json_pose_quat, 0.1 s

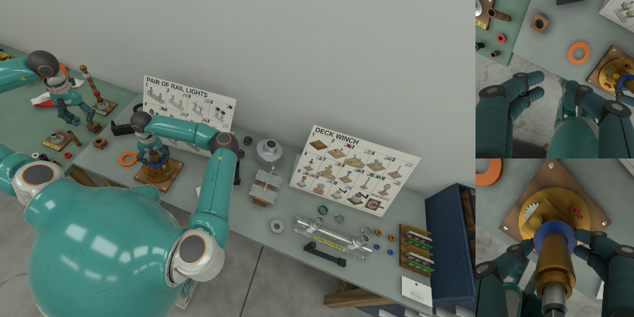R 350 132 99, 0 -1 -100, 70 -71 0, 51, tips 0 -35 146, 12 33 147, -12 32 147. L 312 377 263, 1 0 -100, 43 -90 0, 26, tips 0 22 145, 12 -21 147, -12 -21 147. Base. Camera -61 -318 954, 54 14 -83, 36 -93 9
{"right": {"position": [0.350, 0.132, 0.099], "rotation": [0.002, 0.925, 0.380, -0.002], "gripper": 0.051, "thumb": [0.000, -0.035, 0.146], "index": [0.012, 0.033, 0.147], "middle": [-0.012, 0.032, 0.147]}, "left": {"position": [0.312, 0.377, 0.263], "rotation": [0.002, 0.975, 0.220, 0.004], "gripper": 0.026, "thumb": [0.000, 0.022, 0.145], "index": [0.012, -0.021, 0.147], "middle": [-0.012, -0.021, 0.147]}, "base": [0.000, 0.000, 0.000]}

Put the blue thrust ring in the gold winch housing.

{"right": {"position": [0.350, 0.132, 0.098], "gripper": 0.047, "thumb": [0.000, -0.033, 0.146], "index": [0.012, 0.032, 0.147], "middle": [-0.012, 0.030, 0.147]}}
